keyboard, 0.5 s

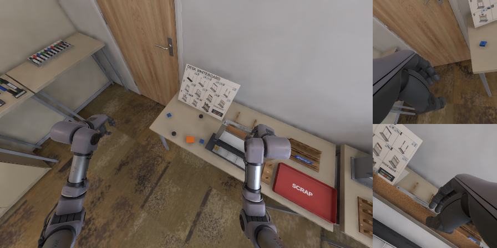R 344 603 234, 0 100 8, 48 -7 87, 16, tips 15 31 124, 22 62 125, 5 62 126, -11 40 65, -27 38 59. L -401 598 278, 0 100 1, 0 1 -100, 33, tips 15 -22 124, 23 -71 126, 5 -71 126, -11 -40 66, -27 -38 59. Base. Head 0 63. Camera 885, 0 89 45, 100 0 0

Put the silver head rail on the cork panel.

R> d1 r84 w2 q15 z21 thumb 0 -9 0 index 1 9 0 middle 0 9 0
